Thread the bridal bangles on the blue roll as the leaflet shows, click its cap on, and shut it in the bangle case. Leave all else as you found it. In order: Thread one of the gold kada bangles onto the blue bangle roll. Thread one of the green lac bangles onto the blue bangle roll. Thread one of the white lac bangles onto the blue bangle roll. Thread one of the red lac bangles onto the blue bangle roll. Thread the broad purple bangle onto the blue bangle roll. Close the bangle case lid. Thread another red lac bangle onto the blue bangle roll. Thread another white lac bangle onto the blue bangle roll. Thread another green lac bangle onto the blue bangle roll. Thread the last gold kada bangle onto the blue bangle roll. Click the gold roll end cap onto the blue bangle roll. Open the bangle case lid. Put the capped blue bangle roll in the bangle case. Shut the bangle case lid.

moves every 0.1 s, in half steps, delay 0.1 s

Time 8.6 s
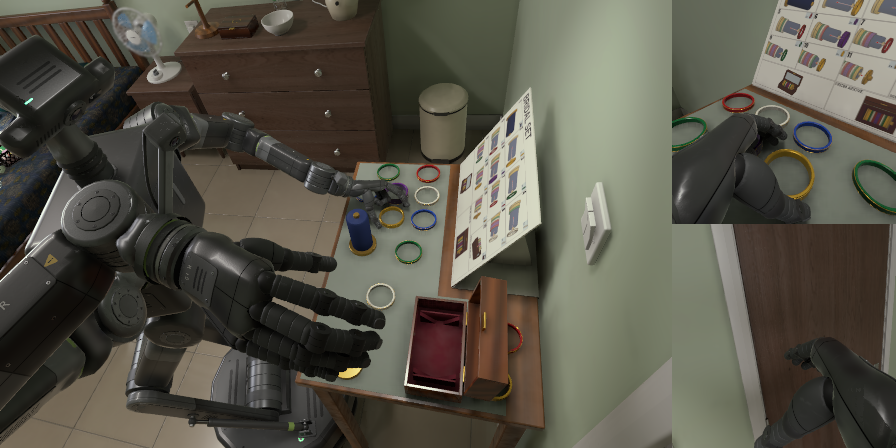C550 R485580296583556509538457418096t515488623i521606624m504606625r487607622l472604602e386579254 L496724439545573449420508441084t515503625i523404626m506403625r490460566l479461560e391678494

hold
Lt500495500i500504500m500505500
Lt500490500i500509500
Lt500496500i500504500m500505500
Lt500496500i500503500m500505500
Lt500497500i500503500m500505500
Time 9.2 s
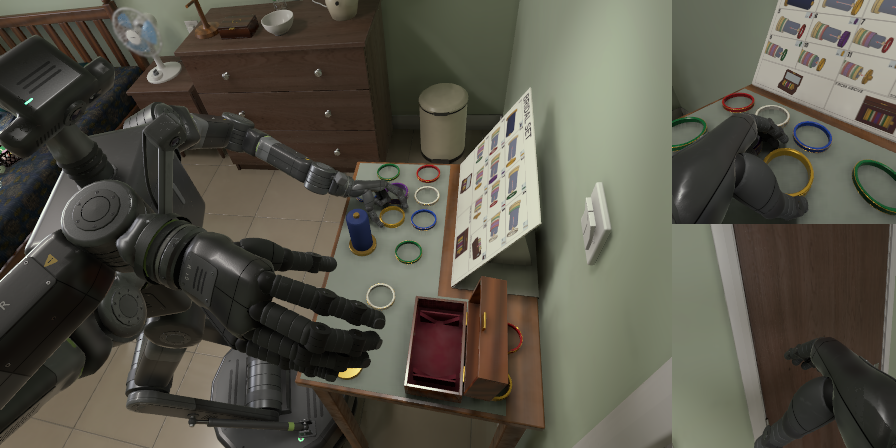C550 R485580296583556509538457418096t515488623i521606624m504606625r487607622l472604602e386579254 L496724439545573449420508441071t515496625i523411626m506408625r490460566l479461560e391678494

Lt500494500i500503500m500502500r500500499l500500499
Lt500499500i501500500m500502500r500499500l499500500
Lt500495500i500501500m500503500
Lt501485499i500507500m500509499r500500498l500500498
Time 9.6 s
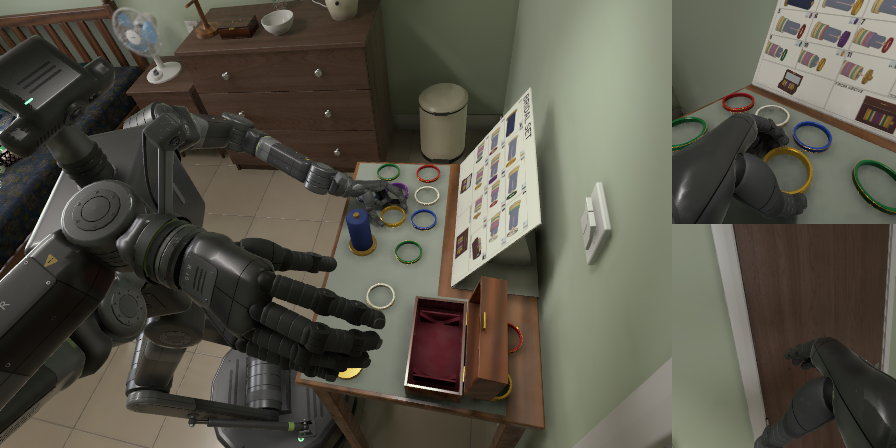C550 R485580296583556509538457418096t515488623i521606624m504606625r487607622l472604602e386579254 L496724439545573449420508441066t515493625i524413626m506412625r490460566l478461559e391678494

Lt501475497i499512499m500513498r500500497
L500498500t501481498i499508499m500512498l501499497
L500494500t500486499i500504500m500514499r500500497l501499497
L496486502t499492499i500499500m500512499r500500497
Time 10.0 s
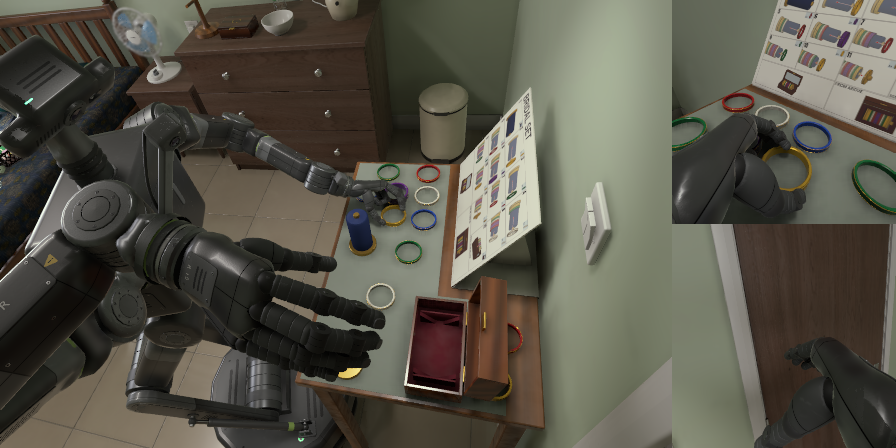C550 R485580296583556509538457418096t515488623i521606624m504606625r487607622l472604602e386579254 L496724439545573449420508441056t516488624i523423625m506411625r490459563l479460557e391678494

L491474504t498495499i500497500m500510499l500500498
L484454507502502501500t498496500i500496500m501509499r500500497l500500498
L479428508502506501500t499496500i500496500m501508499
L477404507500512500500t500497500m500507499r500499499e497430550
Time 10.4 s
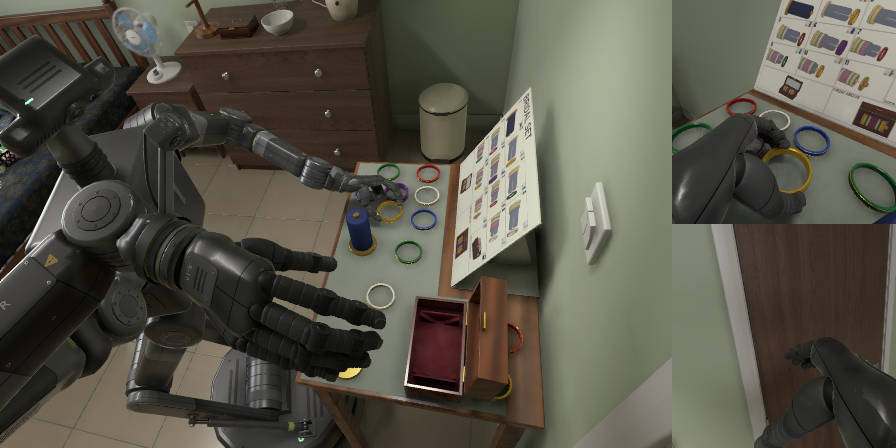C550 R485580296583556509538457418096t515488623i521606624m504606625r487607622l472604602e386579254 L493718440545574449419508441060t515491624i523420625m506413625r490460559l479460554e390675496

L478390505500516500500m500506500r500499501l500500501e500416552
L479388496500518500500t500496500i500499500m500505500r500499502l500500502e502418546
L474390481500520500500t500496500r500500503l500500502
L466404460499520502500i500499500l501501502
